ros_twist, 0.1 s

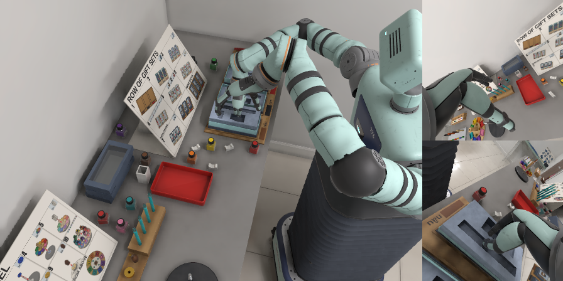R 423 -301 71, -7 -17 -98, 30 94 -18, 2, tips 13 29 104, 14 48 104, 6 38 53. L 471 6 434, 0 0 -100, -100 0 0, 81, tips 13 10 103, 18 -89 104, 3 -90 105. Base. Camera 566 646 1142, -2 -61 -79, -100 4 0

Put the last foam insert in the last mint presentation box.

right_twist: {linear: {x: 0.002, y: 0.012, z: -0.003}, angular: {x: -0.03, y: -0.05, z: 0.00}}
right_gripper: {position: 0.000}
right_thumb: {thumb_x: 0.000, thumb_y: 0.000, thumb_z: 0.000}
right_index: {index_x: 0.000, index_y: 0.000, index_z: 0.000}
right_middle: {middle_x: 0.000, middle_y: 0.000, middle_z: 0.000}
left_twist: {linear: {x: 0.000, y: 0.000, z: 0.000}, angular: {x: 0.00, y: 0.00, z: 0.00}}
left_gripper: {position: 0.081}
left_thumb: {thumb_x: 0.000, thumb_y: 0.000, thumb_z: 0.000}
left_index: {index_x: 0.000, index_y: 0.000, index_z: 0.000}
left_middle: {middle_x: 0.000, middle_y: 0.000, middle_z: 0.000}
cmd_vel: {linear: {x: 0.000, y: 0.000}, angular: {z: 0.00}}
